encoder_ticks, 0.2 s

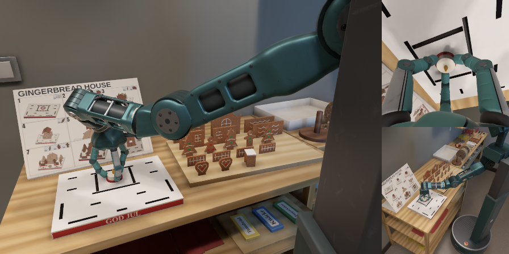R joints -67 54 43 -40 -99 -91, 360 481 43, 0 0 -100, -88 47 0, 36, tips 0 -25 153, 23 13 153, -23 13 153. Torso joints 635. Base. Camera -325 243 448, 93 0 -36, -1 -100 -2
1286,2661,2540,1590,920,1015,36,0,-25,153,23,13,153,-23,13,153,635,0,0,2048

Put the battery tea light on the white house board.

1286,2660,2543,1590,920,1014,40,0,-28,153,24,14,152,-25,14,153,635,0,0,2048
